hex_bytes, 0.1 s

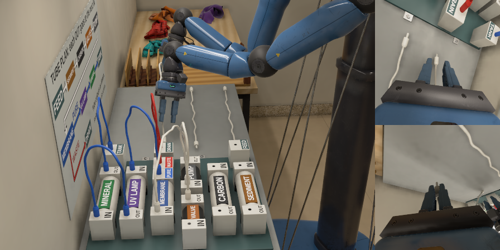R -107 734 1770, -34 88 -33, 73 2 -69, 13. L -87 762 1443, -13 86 -49, -96 -24 -17, 29. Base. Camera 848, -1 48 88, 100 3 0

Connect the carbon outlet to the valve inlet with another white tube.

800800800800800800FEC7F1809801800800800B14800800800
